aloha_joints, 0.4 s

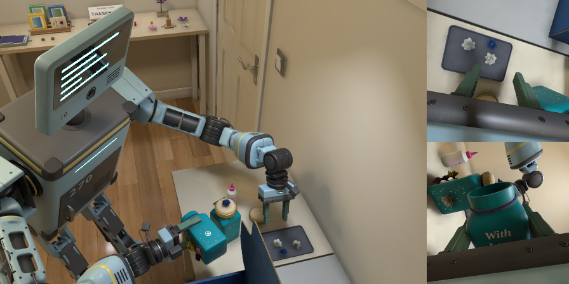R joints 105 31 -120 114 -66 -36 -129, 462 56 162, 42 91 -1, 1 1 100, 80. L joints 81 32 -42 72 66 -87 -18, 644 255 118, 22 -32 -92, -68 -73 9, 56. Torso joints 439. Base. Camera 865 -534 1139, -38 65 -65, 86 51 1
[1.417, 0.566, -0.732, 1.253, 1.160, -1.523, -0.307, 0.51, 1.827, 0.537, -2.095, 1.983, -1.157, -0.633, -2.258, 0.73, 0.439, 0.000, 0.000, 0.000]

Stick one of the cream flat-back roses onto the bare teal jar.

[1.464, 0.467, -0.803, 1.011, 1.159, -1.478, -0.704, 0.51, 1.827, 0.537, -2.095, 1.983, -1.161, -0.635, -2.260, 0.63, 0.439, 0.000, 0.000, 0.000]
